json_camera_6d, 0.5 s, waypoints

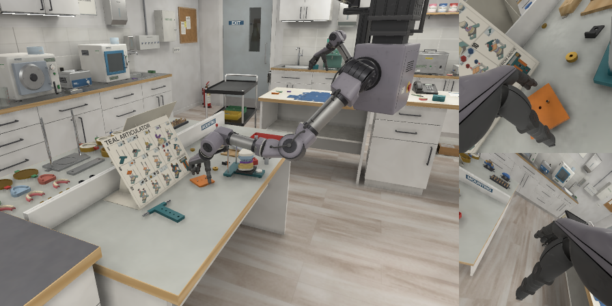R 580 -552 2007, 0 93 37, -77 -23 59, 96, tips 15 -12 123, 26 105 124, 5 106 125, -16 106 122, -40 102 103. L -125 107 1405, 0 93 37, 61 30 -73, 96, tips 15 12 123, 26 -102 125, 5 -106 125, -11 -40 66, -27 -38 60. Base. Camera 650, 0 -93 -37
{"right": {"position": [0.580, -0.552, 2.007], "rotation": [-0.633, 0.287, -0.719, -0.774, -0.235, 0.588], "gripper": 0.096, "thumb": [0.015, -0.012, 0.123], "index": [0.026, 0.105, 0.124], "middle": [0.005, 0.106, 0.125], "ring": [-0.016, 0.106, 0.122], "little": [-0.040, 0.102, 0.103]}, "left": {"position": [-0.125, 0.107, 1.405], "rotation": [0.789, -0.227, 0.571, 0.615, 0.295, -0.731], "gripper": 0.096, "thumb": [0.015, 0.012, 0.123], "index": [0.026, -0.102, 0.125], "middle": [0.005, -0.106, 0.125], "ring": [-0.011, -0.040, 0.066], "little": [-0.027, -0.038, 0.060]}, "base": [0.000, 0.000, 0.000]}

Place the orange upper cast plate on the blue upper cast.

{"right": {"position": [0.580, -0.552, 2.007], "rotation": [-0.633, 0.287, -0.719, -0.774, -0.235, 0.588], "gripper": 0.096, "thumb": [0.015, -0.012, 0.123], "index": [0.026, 0.105, 0.124], "middle": [0.005, 0.106, 0.125], "ring": [-0.016, 0.106, 0.122], "little": [-0.040, 0.102, 0.103]}, "left": {"position": [-0.124, 0.120, 1.411], "rotation": [0.789, -0.226, 0.572, 0.615, 0.295, -0.731], "gripper": 0.096, "thumb": [0.015, 0.012, 0.123], "index": [0.026, -0.105, 0.124], "middle": [0.005, -0.107, 0.125], "ring": [-0.011, -0.040, 0.065], "little": [-0.027, -0.038, 0.060]}, "base": [0.000, 0.000, 0.000]}
